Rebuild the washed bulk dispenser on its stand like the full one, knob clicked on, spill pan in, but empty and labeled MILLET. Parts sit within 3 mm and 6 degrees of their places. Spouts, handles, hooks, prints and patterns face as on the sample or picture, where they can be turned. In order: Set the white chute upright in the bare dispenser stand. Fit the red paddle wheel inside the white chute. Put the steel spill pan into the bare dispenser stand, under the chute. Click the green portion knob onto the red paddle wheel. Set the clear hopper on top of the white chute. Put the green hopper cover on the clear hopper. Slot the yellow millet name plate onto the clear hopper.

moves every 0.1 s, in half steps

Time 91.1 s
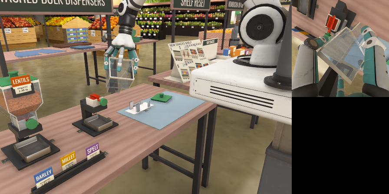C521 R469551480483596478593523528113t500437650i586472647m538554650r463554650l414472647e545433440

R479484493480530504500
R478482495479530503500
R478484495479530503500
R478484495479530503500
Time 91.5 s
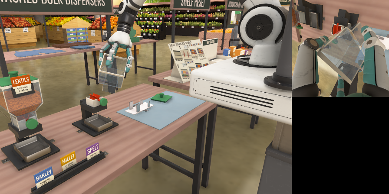C521 R464548478474591469596528502113t500437650i586472647m538554650r463554650l414472647e545434442

R479482493477528503500
R479484493475528502500
R479484493476528500500
R476484494476528500500
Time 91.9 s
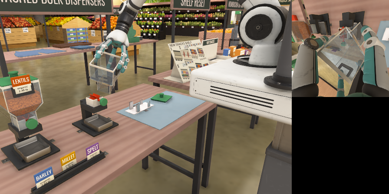C521 R458544477466585460594527477113t500437650i586472647m538554650r463554650l414472647e544436444

R478484495474526499500
R478484495474526499500
R478484495475526497500
R479484493473524497500
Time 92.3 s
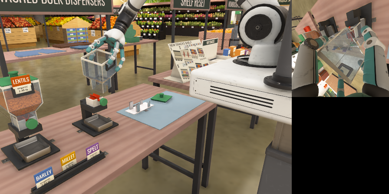C521 R452541475458577452587519454113t500437650i586472647m538554650r463554650l414472647e542438447

R479484493473522497500
R480488495475522497500
R483494494477520498500
R487504494479514497500
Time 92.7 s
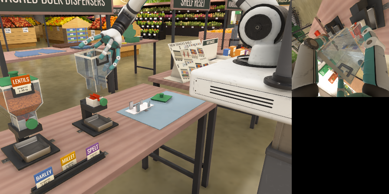C521 R447539474452568445578506438113t500437650i586472647m538554650r463554650l414472647e540441449

R489514495484510497500
R495522498489508500500
R500524500
R504514502
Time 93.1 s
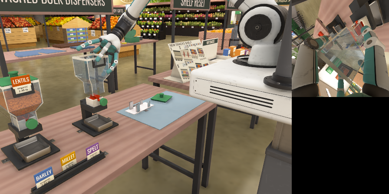C521 R445543473449564442575499434113t500437650i586472647m538554650r463554650l414472647e538444452

R504502500
hold
hold
hold
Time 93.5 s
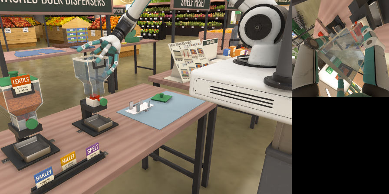C521 R445544473449564442575500434113t500437650i586472647m538554650r463554650l414472647e538445452

R502512501
R502524501501502503500
R502530501
R502528501
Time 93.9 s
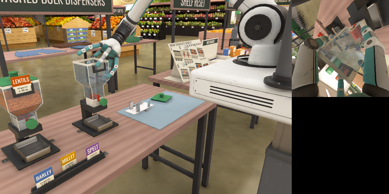C521 R445549473448564443574501433113t500437650i586472647m538554650r463554650l414472647e536446453

R504530500
R504528500
R504524500
R502518501
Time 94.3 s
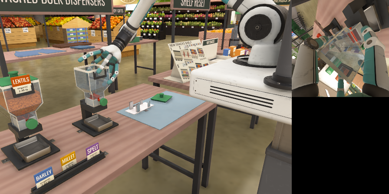C521 R445555473448564443574501433113t500437650i586472647m538554650r463554650l414472647e535450455

R502510501
hold
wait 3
Rt500505502m502502501r498502501
Rt500511503m501501501r499501501
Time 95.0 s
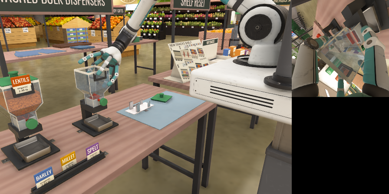C521 R445557473448564443574501433114t500437650i586472647m538555650r463555650l414472647e534451455

Rm500499502r500499502
Rt500511503m501498502r500498502
Rt500508502m503498501r499497502
R504500495t500503501m507499500r497499501
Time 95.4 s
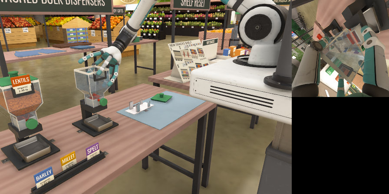C521 R445556474448564444574501433117t500440654i586472647m538558652r462558652l414472647e534450455

Rt500494500m511502499r494501500
hold
Rt500483497m502508499r494509498
Rt500477494m500508499
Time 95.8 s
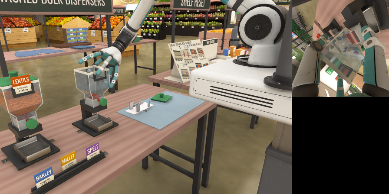C521 R445557473448564443574501433132t500431654i586472647m548561651r456560652l414472647e534450455

Rt500482495m502509498r495509497
Rt500489496m505508496r494508496
Rm505506497
Rm504504497r496504497
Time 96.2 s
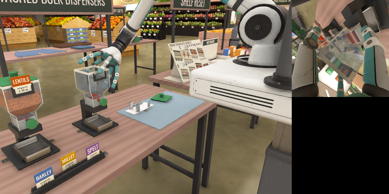C521 R445557473448564443574501433158t500412648i586472647m551571648r450571648l414472647e534450455

Rt500499499r498502499
Rt500499499
hold
hold
R516480514t500503500i497501500m498497500r502497500l504501500
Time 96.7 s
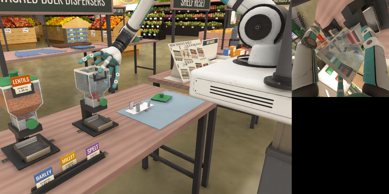C521 R445557473448564443574501433158t500410647i586472647m553573647r447573647l414472647e534450455

R531464529t500507500i493502500m496494500r504494500l507502500
R539454540t500509500i491503500m494492500r505492500l509503500
R542454543t500510499i490503499m494492499r505492499l509503499
R545460551506502501500t500508499i490503499m494492499r506492499l510503499
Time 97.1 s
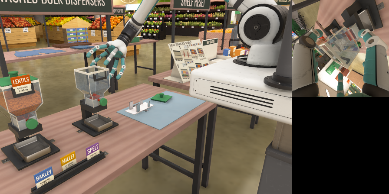C521 R452549481448564443574501433142t500421647i575476647m546564647r453564647l425476647e540447456

R549468557513504500500t500507500i490503500m494492500r506492500l510503500
R551486563523506497500t500506500i491503500m494492500r506492500l510503500
R550504564530508496500t500506500i490503500m494491500r506491500l510503500
R548514564535508496500t500507500i489503500m493491500r507491500l510503500
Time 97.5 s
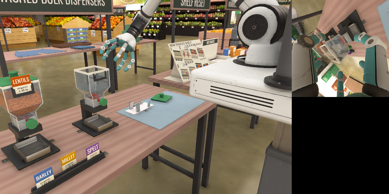C521 R462546494447572456571511431120t500430646i563479647m539554646r461554647l437480647e547441456

R546516563535510496500t500508500i489504500m493491500r507491500l511503500
R546516563535510496500t500508500i489504500m493491500r507491500l511504500
R546516563535510496500t500508500i489504500m493490500r507491500l511504500
R547516561537510497500t500508500i489504500m493490500r507490500l511504500
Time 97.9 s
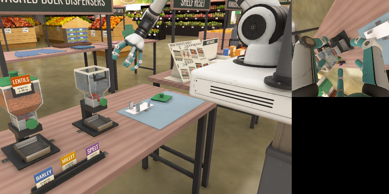C521 R472550509446582480567527431095t500439646i550484647m531543646r469543647l450484647e552437454

R547518561537510497500t500508500i489504500m493490500r507490500l511503500
R546520563535510496500t500509500i489503500m493491500r507490500l511503500
R545522565534510493500t500510500i489503500m493491500r507490500l511504500
R545524565534512493500t500511500i489503500m493491500r507491500l511504500
